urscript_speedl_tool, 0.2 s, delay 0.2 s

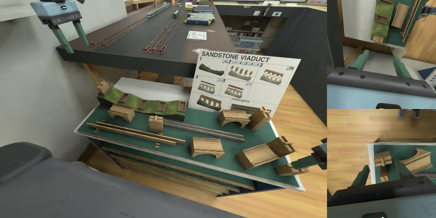R 452 365 90, 1 100 0, -100 1 1, 72. L -328 154 456, -1 100 0, -25 0 -97, 70. Base. Head 14 49. Camera 474, 0 75 66, 100 0 0

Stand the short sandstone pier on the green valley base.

speedl(in_tool([0.001, -0.001, 0.091, 0.00, 0.00, 0.00]), a=5) # right
rq_move(88) # right
speedl(in_tool([0.000, 0.000, 0.000, 0.00, 0.00, 0.00]), a=5) # left
rq_move(94) # left
set_base([0.000, 0.000, 0.00])
set_head([0.00, 0.00])
